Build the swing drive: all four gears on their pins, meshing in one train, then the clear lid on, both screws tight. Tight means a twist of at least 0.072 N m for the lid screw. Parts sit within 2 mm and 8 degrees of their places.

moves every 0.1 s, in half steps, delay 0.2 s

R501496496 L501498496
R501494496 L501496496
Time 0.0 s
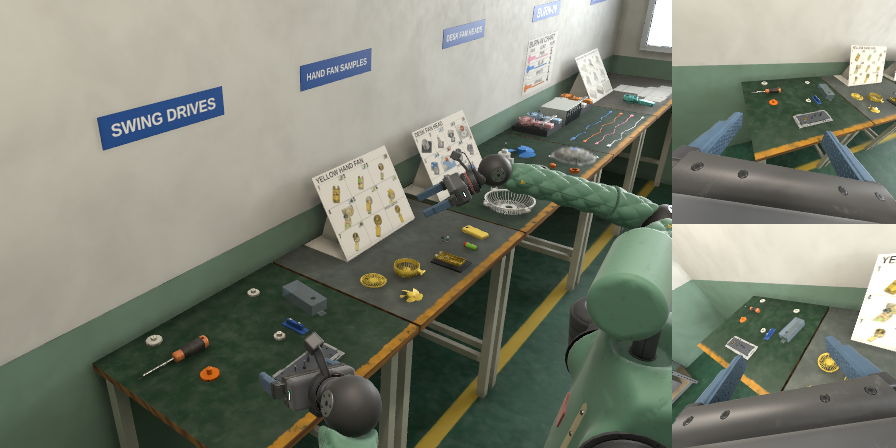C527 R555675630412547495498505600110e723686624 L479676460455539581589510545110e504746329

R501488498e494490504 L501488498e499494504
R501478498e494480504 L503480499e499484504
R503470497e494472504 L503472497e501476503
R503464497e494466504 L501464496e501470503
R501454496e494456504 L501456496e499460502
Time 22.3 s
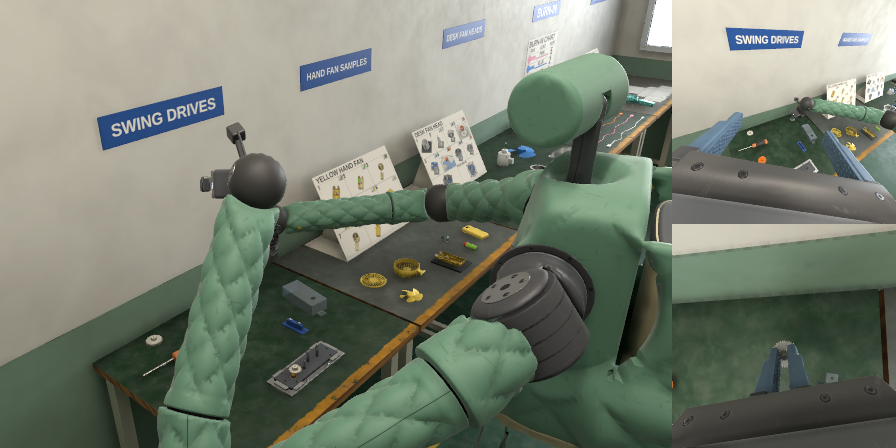C527 R435733634467593518547500588012e577680650 L452607507470539587595510529110e454676374

R547500407499488497500
R548500405501488498500
R548498405500488500500e500510496
R548498405498488499500
R547498407498490499500
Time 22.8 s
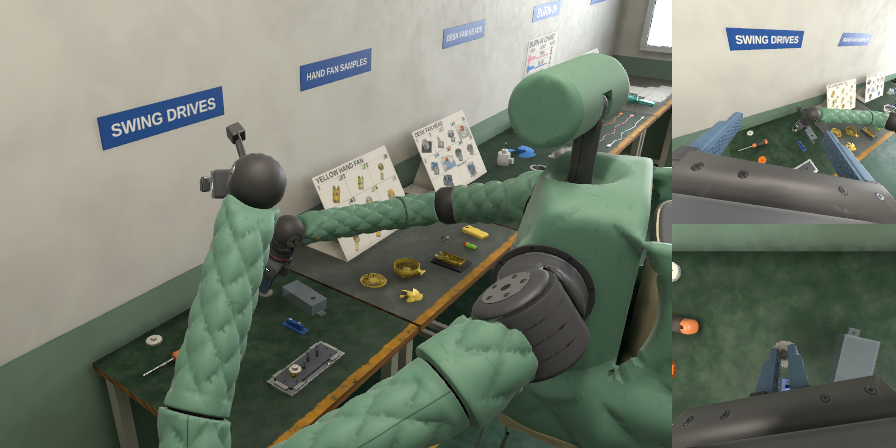C527 R447732609465593515537499593012e582683651 L452607507470539587595510529110e454676374

R547500407500490500500
R548498405500488500500
R547498407500488500500
R547500407498488499500
R547500407498488499500
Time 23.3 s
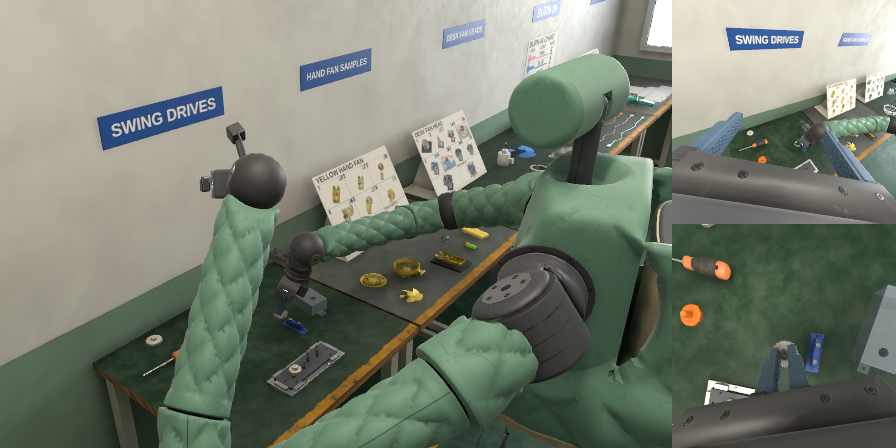C527 R460732583464593511527500596012e583687649 L452607507470539587595510529110e454676374

R547498409500490500500e476518480
R545504412500490500500
R539516423500490500500
R531528443500492500500
R518532471
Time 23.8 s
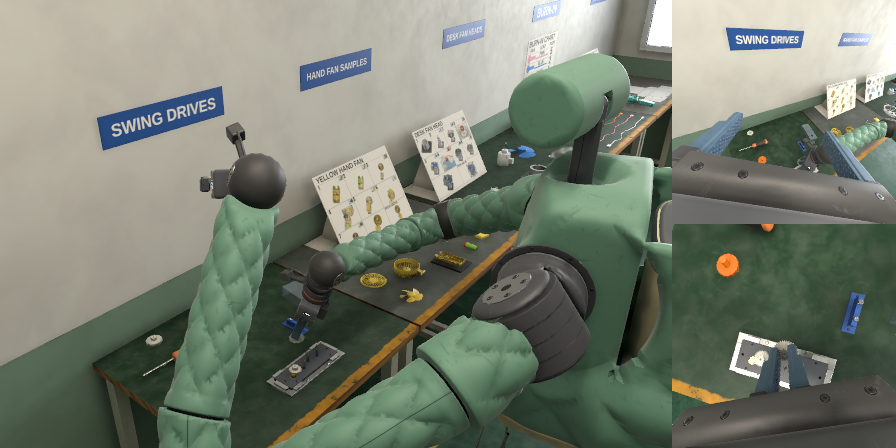C527 R472732557463593507517500599012e579692644 L452607507470539587595510529110e454676374

R508524490
hold
hold
hold
R502506501500504500500
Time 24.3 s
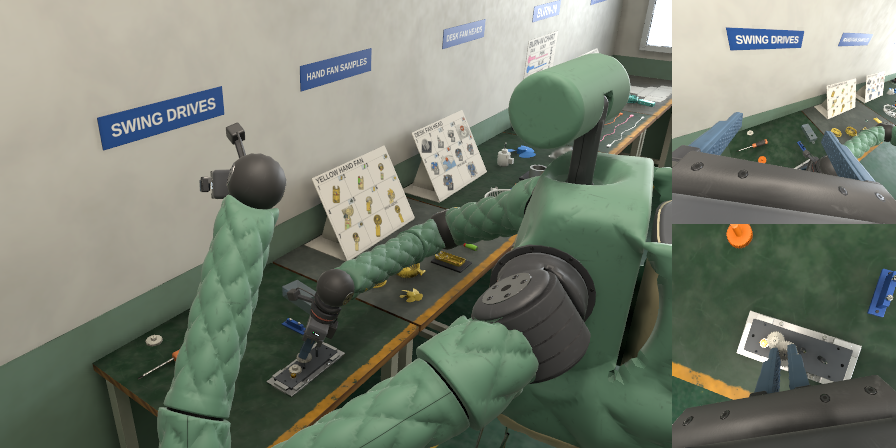C527 R476739549463593505513500599012e579698641 L452607507470539587595510529110e454676374

R502516501500506500500
R502518501500504500500
R501516503
R502518501
R502516501
